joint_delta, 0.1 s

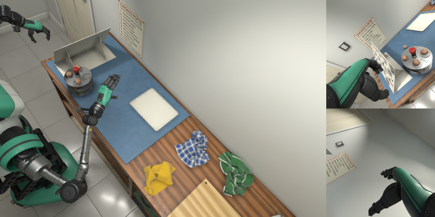R joints 78 75 -39 120 51 -28 21, 580 -229 408, 89 15 -43, 32 46 83, 96, tips 15 -12 123, 21 106 124, 4 106 125, -13 107 122, -28 104 102. L joints 136 76 -81 102 97 -95 19, 453 349 349, 1 0 -100, -98 17 -1, 56, tips 15 -11 124, 24 -83 125, 7 -82 125, -10 -40 66, -22 -39 60. Torso joints 206. Base. Camera 227 -820 1354, 42 31 -85, 74 -65 13

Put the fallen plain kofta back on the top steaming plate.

R490483536492618340555500t500500500i500500500m500500500r500500500l500500500 L499500499501500501500499t500500500i500500500m500499500r500500500l500500500 B500500500
